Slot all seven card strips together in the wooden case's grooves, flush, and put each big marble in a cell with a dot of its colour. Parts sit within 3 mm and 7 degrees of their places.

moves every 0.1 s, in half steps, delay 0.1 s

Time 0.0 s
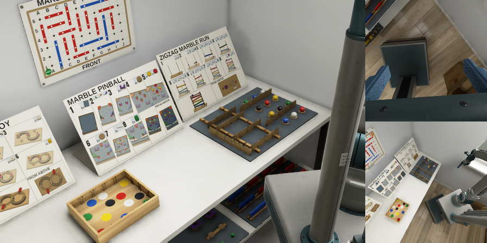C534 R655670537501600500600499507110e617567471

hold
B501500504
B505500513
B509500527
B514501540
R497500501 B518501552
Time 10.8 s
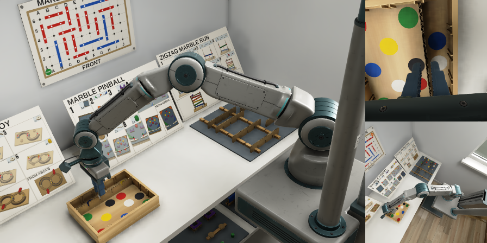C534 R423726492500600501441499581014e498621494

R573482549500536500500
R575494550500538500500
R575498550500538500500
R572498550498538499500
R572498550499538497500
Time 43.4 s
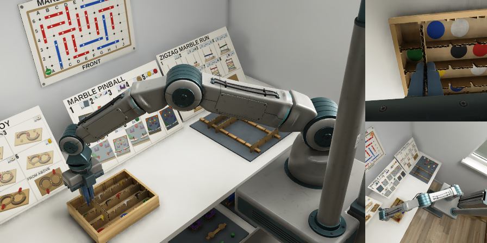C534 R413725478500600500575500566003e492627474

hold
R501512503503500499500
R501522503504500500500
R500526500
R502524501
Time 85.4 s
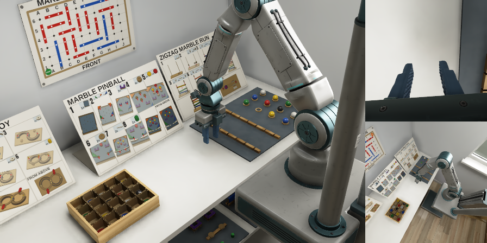C534 R518726552500600500575500566038e546588525

R580502569
R580502569
R580500569
R582500570
R583502568
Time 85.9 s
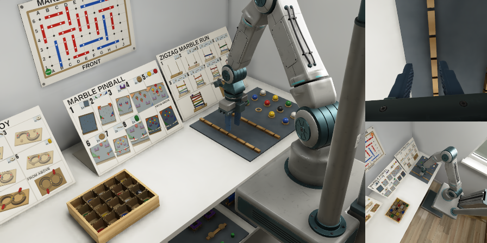C534 R541726571500600500575500566038e562590535

R581502567
R580500569
R580500569
R582502570
R583502568
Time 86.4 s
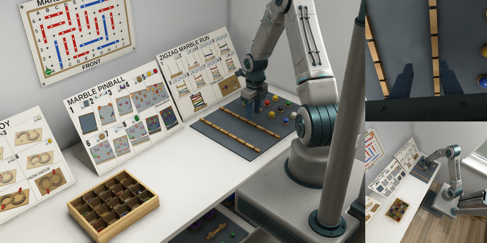C534 R563727590500600500575500566038e578595543

R581504567
R578506565e556532524
R561512553
R544518536
R522514518
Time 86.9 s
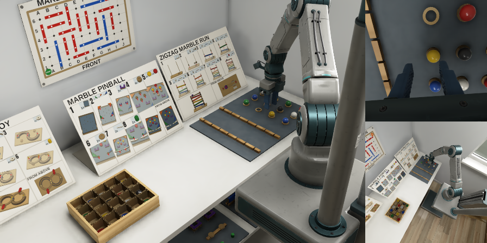C534 R581730605500600499575500566038e590604549

R508504507
hold
hold
hold
hold
R500518500
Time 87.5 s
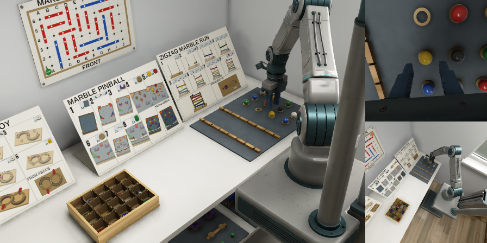C534 R582730606500600500575500566038e591604549

R498536499
R498542499
R501538498
R501530498
R500522500
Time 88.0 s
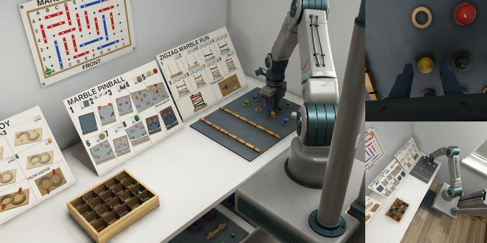C534 R582739605500600500575500566038e590610553

hold
R498502499
R498500499500500500462
hold
hold
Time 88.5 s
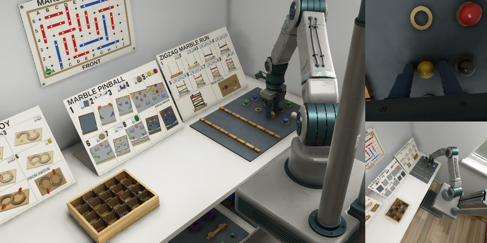C534 R582741606500600500575500566026e590611554

hold
R500494500
R500468500
R496440495
R472426481
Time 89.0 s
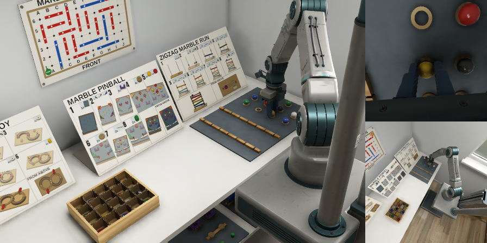C534 R582736606500600500575500566023e590607551

R444432464
R422456451
R411480442
R408494440
R406500439
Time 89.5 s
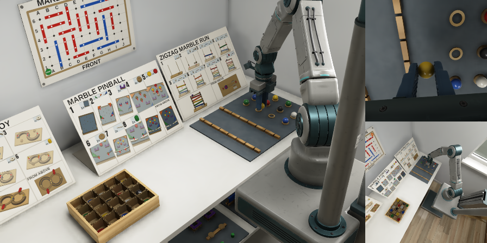C534 R564724594500600500575500566023e577595542

R406500439
R406500439
R406500439
R407502437
R406502439
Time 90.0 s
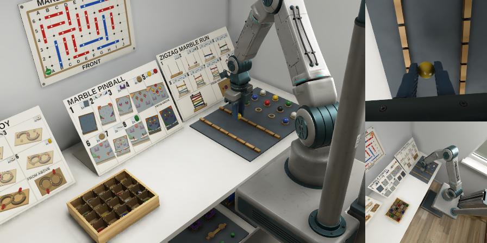C534 R538724577500600500575500566023e560591535

R406500439
R408500440
R408500440
R406500439
R406500439
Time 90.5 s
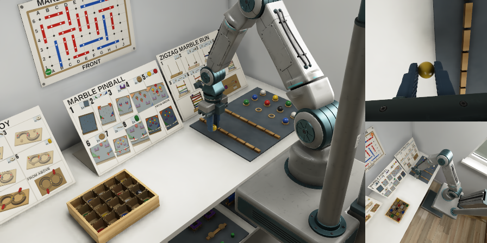C534 R512725561500600500575500566023e543591526

R406500439
R406500439
R408502440
R408502440
R406500439e453520469
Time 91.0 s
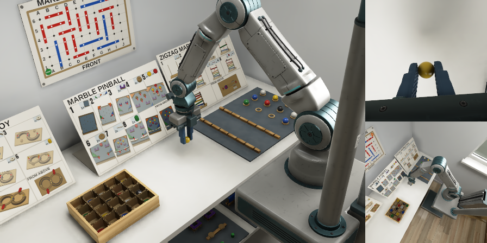C534 R486725544500600500575500566023e527594516

R406500439e453522469
R408500440
R409500438
R406500439
R406500439
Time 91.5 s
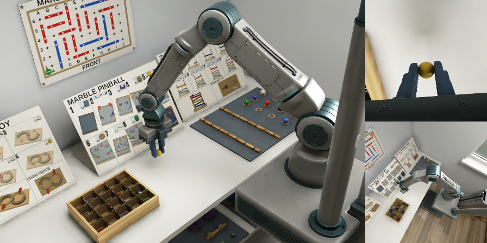C534 R461725527500600500575500566023e514601506

R406502439
R411504442
R426510453
R446516465497500501500
R474512482
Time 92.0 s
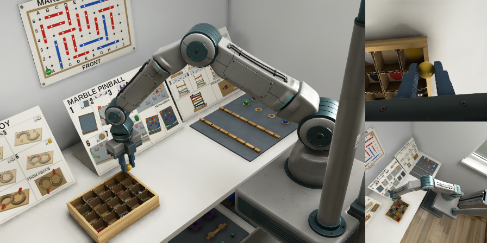C534 R437727512500600500575500566023e503613498

R493504496
R500498500
hold
R500502500
R501512503
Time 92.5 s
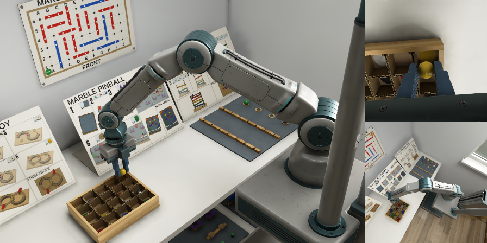C534 R435728511500600499575501566023e502613497

R501522503
R501518503
R500506500502500501510
R500498500502500501508
hold
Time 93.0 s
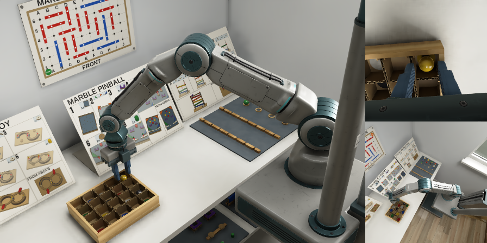C534 R435731511500600500575500566032e501615498

hold
R502496504
R512480512
R525466524500500500507
R548470545
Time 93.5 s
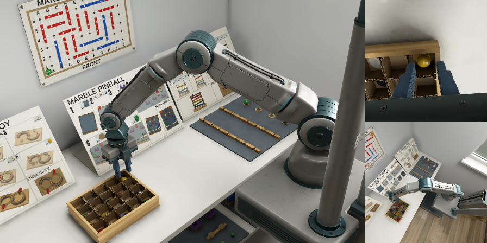C534 R438727514500600500575500566039e504612499

R566484565
R575494573
R577498574
R577502574
R576502576
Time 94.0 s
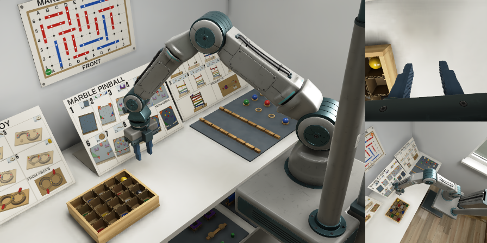C534 R458725533500600500575500566038e515603510

R576502576
R577500574
R575500573
R574502575
R574502575
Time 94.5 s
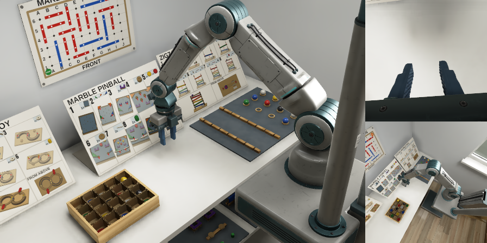C534 R478726554500600500575500566038e526600522

R577500574
R577500574
R576502576
R574502575
R575500573
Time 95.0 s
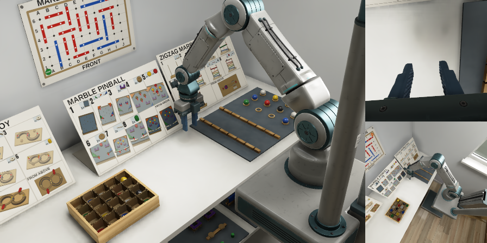C534 R499726574500600499575500566038e539600533

R577500574
R576502576
R576502576
R577502574
R575500573e554518535
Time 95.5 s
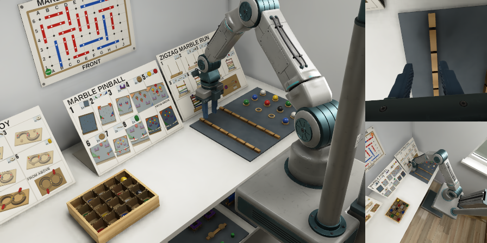C534 R520726594500600499575500566038e552603543

R575502573
R576502576502500501500
R576502576
R575500573
R575502573
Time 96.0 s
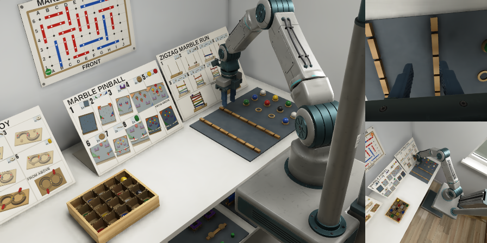C534 R541727615500600500575500566038e566611552

R574504575
R573506572
R559512557
R541518541
R520514521
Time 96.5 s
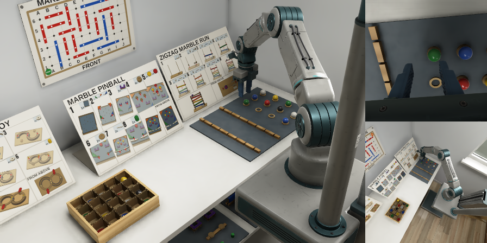C534 R558729631500600499575500566038e575623559

hold
hold
hold
hold
hold
R500518500
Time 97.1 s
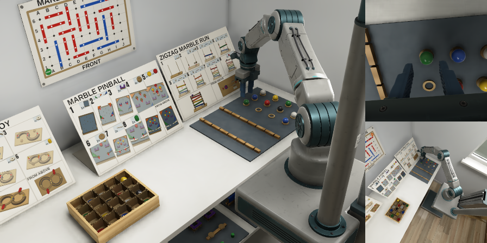C534 R559730632500600500575500566038e576624560

R500536500
R500544500
R500538500
R500528500
R502520501
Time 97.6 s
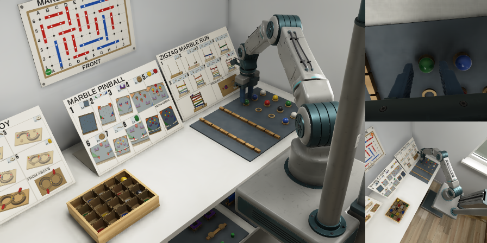C534 R559739632500600500575500566038e575630562

R502510501
hold
hold
R500500500500500500462
hold
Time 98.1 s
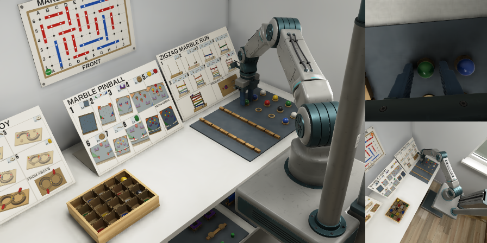C534 R559741632500600500575500566035e575631562

hold
hold
R499484497
R499456497
R489434487
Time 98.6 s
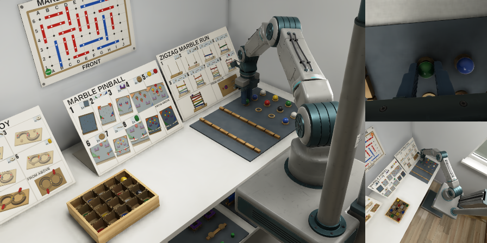C534 R559737632500600500575500566023e575628561

R475426464
R459440440
R446464423
R439488415
R439498412
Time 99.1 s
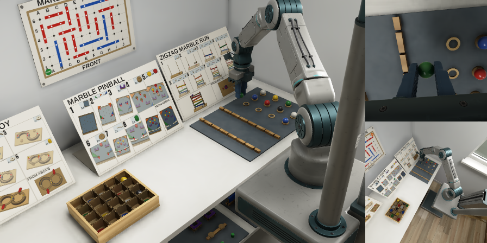C534 R547724616500600500575500566023e569609552

R440500413
R440500413
R439500412
R439500412
R439500412
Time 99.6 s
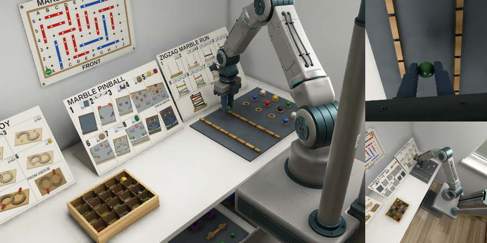C534 R531724592500600500575500566023e559598541

R439500412
R439500412
R441502411
R440502413498500499500
R439500412e460488462
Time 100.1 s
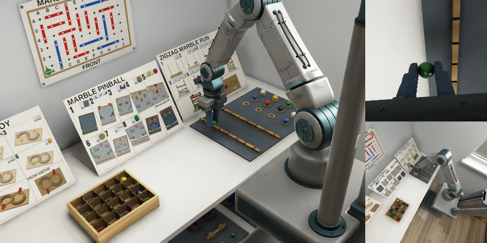C534 R514725567500600500575500566023e546593530

R439500412
R440500413
R440500413
R439500412
R440502410
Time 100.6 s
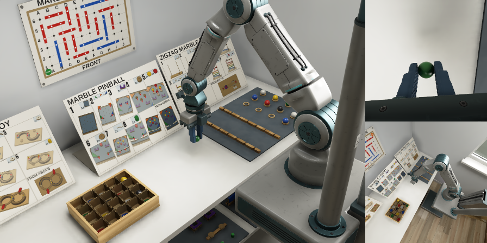C534 R497725543500600500575500566023e534590518

R439502412
R440500413
R440500413
R440500413
R439500412
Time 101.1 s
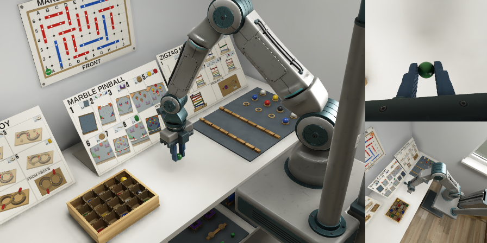C534 R480725519500600500575500566023e523591503

R439500412
R440500413
R440502413
R440504413
R447508421
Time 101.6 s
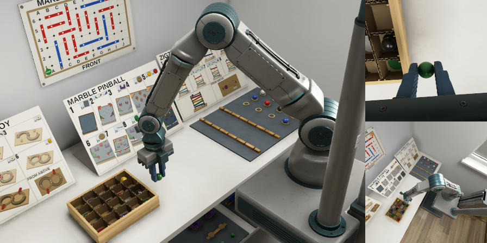C534 R463725495500600500575500566023e513594487

R459514440
R475512464
R490506485
hold
R502500501
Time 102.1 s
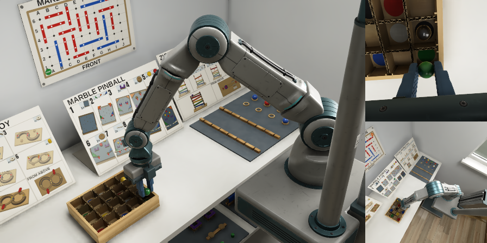C534 R457728486500600500575500566023e509598482

hold
hold
R496512502
R496522502
R496518502
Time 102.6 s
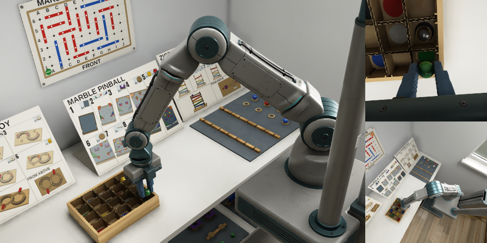C534 R457730487500600500575500566023e508600482

R499506502500500500510
R500498500500500500508
hold
R500500500
R503496502
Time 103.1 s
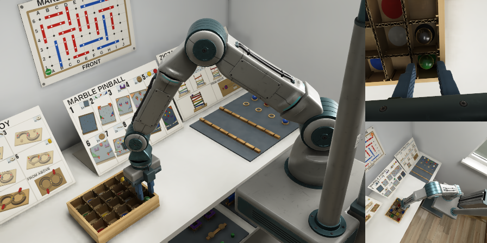C534 R457731487500600500575500566031e508600482

R513480510
R527466521500500500507
R552470541
R573484558
R584494567
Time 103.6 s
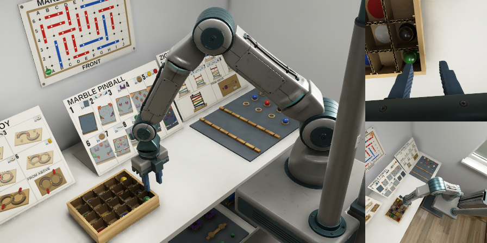C534 R467725495500600500575500566038e515593487

R584498567
R585502565
R585502565
R584500567
R584502567
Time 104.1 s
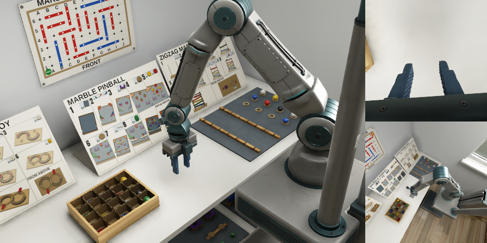C534 R491725513500600500575501566038e526587500

R584502567
R585502565
R585500565
R584500567
R584502567
